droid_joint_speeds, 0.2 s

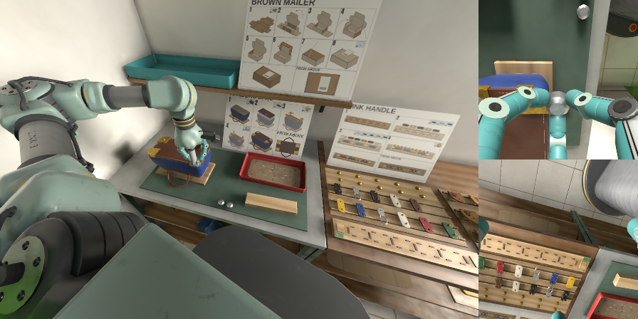R joints 110 72 -79 126 -121 142 93, 330 -350 1117, 0 0 -100, 0 100 0, 142, tips 0 -82 147, 71 41 146, -71 41 146. L joints 118 76 -116 127 130 -106 127, 354 374 989, -1 0 -100, -71 -71 1, 19, tips 0 17 146, 16 -9 146, -15 -9 146. Torso joints 369. Base. Camera 94 41 1405, 59 35 -72, 50 -86 0

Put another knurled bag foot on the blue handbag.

[0.00, 0.00, 0.00, 0.00, 0.00, 0.00, 0.00, 0.00, 0.000, 0.000, 0.000, 0.000, 0.000, 0.000, 0.000, 0.000, 0.000, 0.05, 0.06, -0.12, -0.28, -0.07, 0.03, 1.23, 0.97, 0.000, 0.000, 0.000, 0.000, 0.000, 0.000, 0.000, 0.000, 0.000, 0.000, 0.000, 0.000, 0.00]
